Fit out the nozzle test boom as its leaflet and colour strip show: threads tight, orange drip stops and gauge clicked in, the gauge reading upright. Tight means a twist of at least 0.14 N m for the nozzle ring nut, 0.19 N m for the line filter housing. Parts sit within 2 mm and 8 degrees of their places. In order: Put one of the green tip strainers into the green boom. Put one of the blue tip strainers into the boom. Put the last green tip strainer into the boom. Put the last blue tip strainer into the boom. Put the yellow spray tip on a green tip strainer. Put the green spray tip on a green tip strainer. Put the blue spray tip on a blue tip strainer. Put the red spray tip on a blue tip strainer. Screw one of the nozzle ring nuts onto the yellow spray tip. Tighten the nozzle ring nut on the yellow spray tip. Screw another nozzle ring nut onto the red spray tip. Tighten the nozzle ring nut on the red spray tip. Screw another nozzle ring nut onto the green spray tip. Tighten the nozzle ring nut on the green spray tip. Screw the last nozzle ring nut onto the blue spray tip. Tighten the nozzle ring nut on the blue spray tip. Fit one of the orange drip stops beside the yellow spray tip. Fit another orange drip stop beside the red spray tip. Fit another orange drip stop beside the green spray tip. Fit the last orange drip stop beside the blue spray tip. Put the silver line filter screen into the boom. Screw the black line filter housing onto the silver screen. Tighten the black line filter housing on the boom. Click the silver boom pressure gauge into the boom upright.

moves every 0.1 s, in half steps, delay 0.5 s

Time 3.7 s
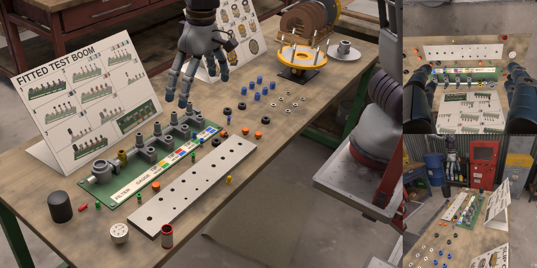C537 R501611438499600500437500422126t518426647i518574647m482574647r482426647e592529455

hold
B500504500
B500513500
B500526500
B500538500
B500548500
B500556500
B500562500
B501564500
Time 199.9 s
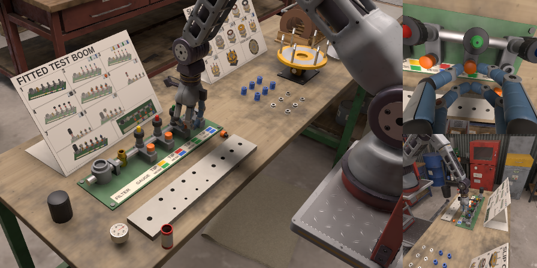C537 R496676494499600500546500589020t518483645i518519646m482508643r482494643e537537459

R523502505501440516500i500503501
R521502506499440517500i500501500m500505501r500495501
R521504506497440516500
R523506505495438516500
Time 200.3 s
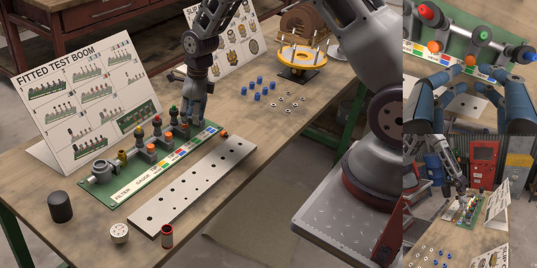C537 R499672495491600502518500598027t518479646i518522646m482517645r482484645e543531458

R523506505493436517500r500499500
R521506506490434516500
R521508508490434514500
R521508508489436512500
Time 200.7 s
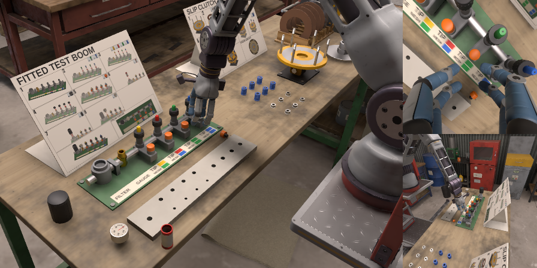C537 R504673496480598495473500596034t518475647i518525646m482524647r482476647e548531463

R521508506487436511500
R519508507484436509500
R519508507483436507500
R519508507483436507500
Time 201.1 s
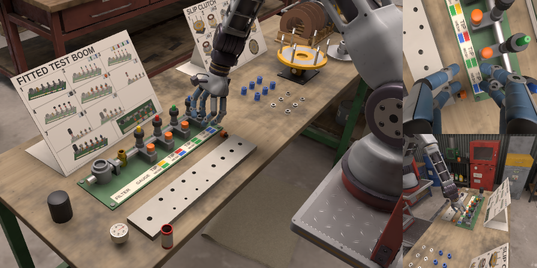C537 R508674497476595478432500573034t518475647i518525646m482525647r482475647e552535470

R519508507484436503500
R519508507484438501500
R518508505483438499500
R518510505482436497500
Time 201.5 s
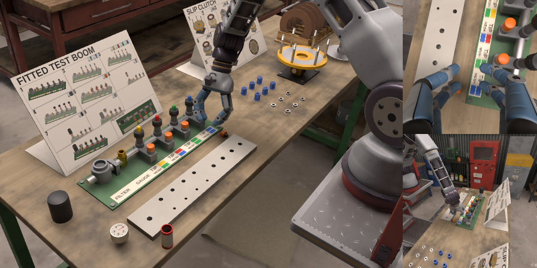C537 R513676497485590458406500533034t518475647i518525646m482525647r482475647e552543477

R516510503484436495500
R516510503486436494500
R516510503487440492500
R515512502489444491500
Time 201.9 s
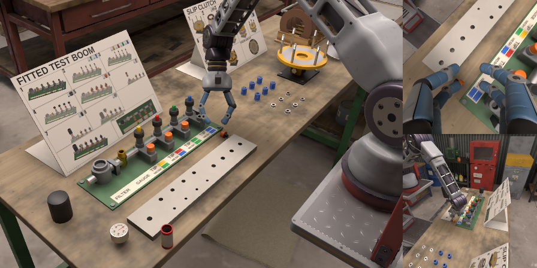C537 R518677499507583445401500487034t518475647i518525646m482525647r482475647e548553482

R513510500491454490500
R509506501493464492500
R504506501496478495500
R502502499
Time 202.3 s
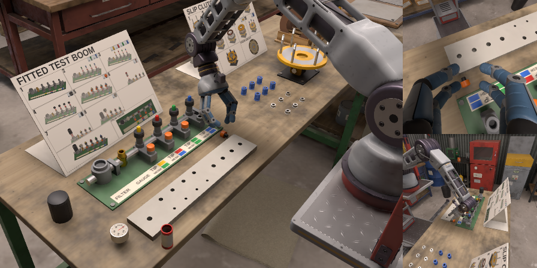C537 R522679499537576447418500443034t518475647i518525646m482525647r482475647e540563481

R502500499500498500500
hold
R500500500
R500506500
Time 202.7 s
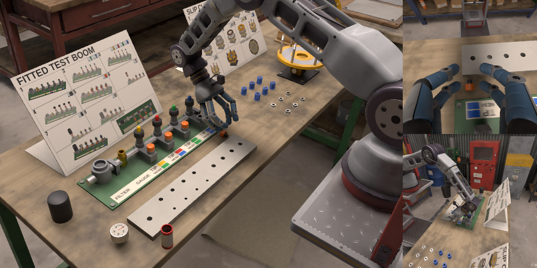C537 R525680500555571455436500423034t518475647i518525646m482525647r482475647e534568479

R500516500
R500524500
R500530500
R499528503
R500524500
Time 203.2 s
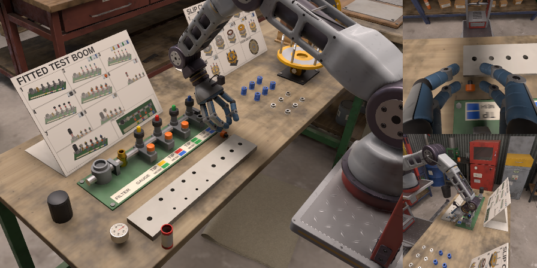C537 R525680500555571456437500423034t518475647i518525646m482525647r482475647e534568479

R500516500
R500508500
hold
hold
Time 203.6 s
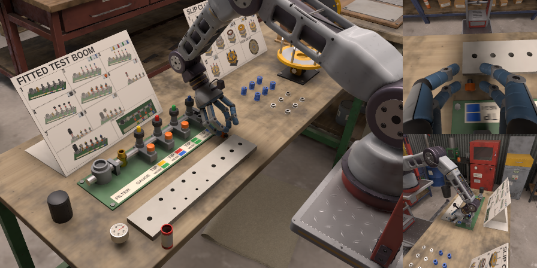C537 R525686500555571455437500423034t518475647i518525646m482525647r482475647e533573480

Rt500502500i500498500m500497500r500503500
Rt500505500i500496500m500495500r500505500
Rt500505500i500496500m500495500r500505500
Rt500505500i500496500m500495500r500505500
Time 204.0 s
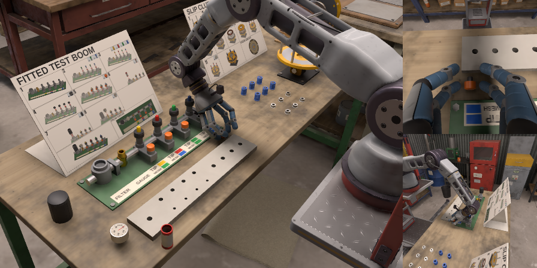C537 R525689500555571455437500423034t518475647i518525646m482525647r482475647e533575480

Rt500505500i500496500m500495500r500505500
Ri500496500
Rt500501499i500498499m500498499r500503499
Rt500503498i500494498m500493497r500508497
R500502500t500500501i500498500m500498499r500502499
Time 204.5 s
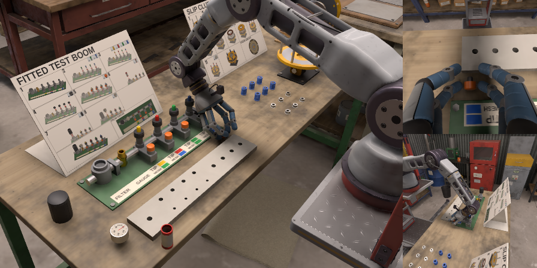C537 R525689500555571455437500423026t518480647i518521646m482520647r482480647e533575480

Rt500500501i500499501m500498500r500502500
R500500500m500497500
hold
Rr500503500
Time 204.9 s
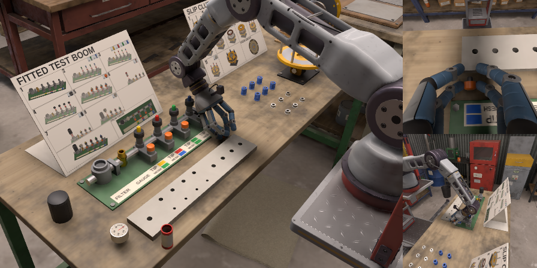C537 R525689500555571455437500423018t518484646i518517646m482518647r482482647e533575480

R500500500m500496500r500504499
R500496500
R500490500
R500484500m500495499r500504499
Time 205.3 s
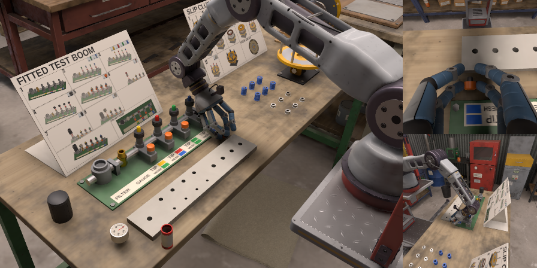C537 R525689500555571456437500423016t518484647i518516646m482518647r482482647e533575480

R500482500m500495498r500505499
R500482500r500505498
R500484500m500495498
R500490500m500495498r500506498
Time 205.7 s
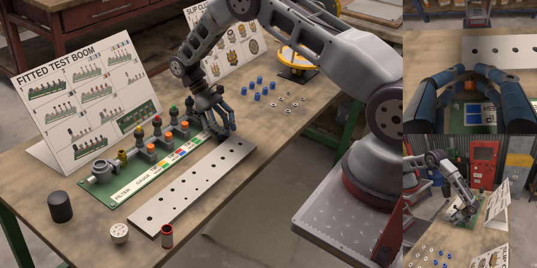C537 R525688500555571455437500423016t518484647i518516646m482518648r482482647e533574480

hold
Rm500494497r500506498
hold
R500498500501500502500
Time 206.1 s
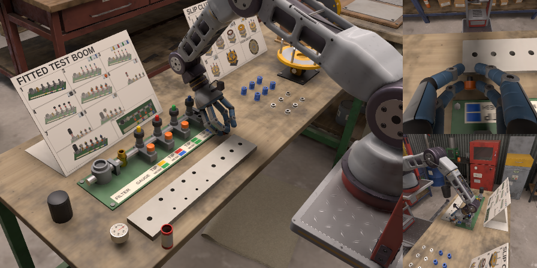C537 R525684500555571456437500423016t518484647i518516646m482517647r482483647e534571479

R498492501504500505500m500494498r500507498
R496486501507500510500
R492486502513500515500m500493498
R491488505519500521500
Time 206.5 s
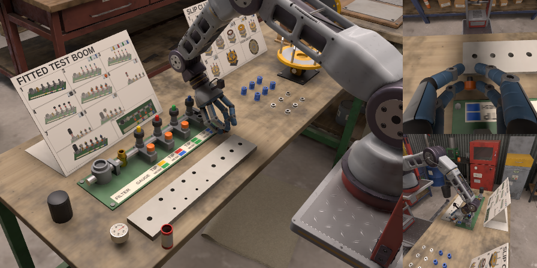C537 R525683500555571455437500423016t518484647i518516646m482517647r482483647e534571479

R489490505522500524500r500508497
R491490505523500526500
R489490504523500526500m500492498
R489490504523500526500
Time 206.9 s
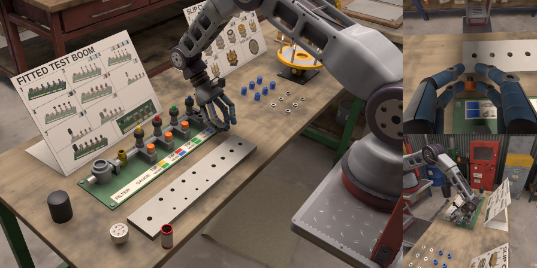C537 R524681501550577460437500423016t518484647i518516646m482517646r482483647e535564478

R489490504523498526500
R491490505523498526500
R491492505523500526500r500508497
R491492505523500526500m500491497
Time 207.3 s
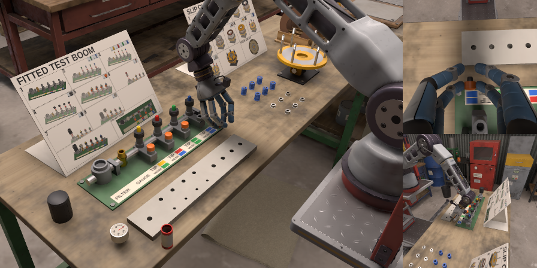C537 R522680502536589472437501422016t518484647i518516646m482517647r482483647e539550473

R490492503523500526500
R489492504523500526500r500509497
R489492504523500526500m500490497
R491492505523500526500
